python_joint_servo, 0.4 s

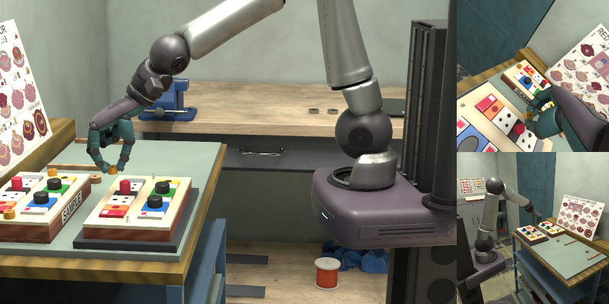R joints 23 17 34 104 -35 28 35, 568 50 122, 0 -1 -100, 100 -5 0, 11, tips 15 33 124, 24 60 126, 6 58 125, -10 41 57, -22 41 51. Torso joints 624. Base. Camera 509 1387 547, -12 -95 -29, -99 12 0
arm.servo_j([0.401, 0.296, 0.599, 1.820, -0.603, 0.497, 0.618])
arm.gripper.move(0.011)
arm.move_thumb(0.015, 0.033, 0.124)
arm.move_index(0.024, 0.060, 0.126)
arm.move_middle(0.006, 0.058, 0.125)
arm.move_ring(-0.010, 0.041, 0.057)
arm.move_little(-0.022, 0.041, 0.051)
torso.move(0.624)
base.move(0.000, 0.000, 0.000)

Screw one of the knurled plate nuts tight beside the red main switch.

arm.servo_j([0.540, 0.435, 0.939, 1.815, -0.442, 0.446, 0.078])
arm.gripper.move(0.000)
arm.move_thumb(0.016, 0.046, 0.120)
arm.move_index(0.022, 0.053, 0.123)
arm.move_middle(0.006, 0.052, 0.122)
arm.move_ring(-0.011, 0.042, 0.056)
arm.move_little(-0.021, 0.041, 0.052)
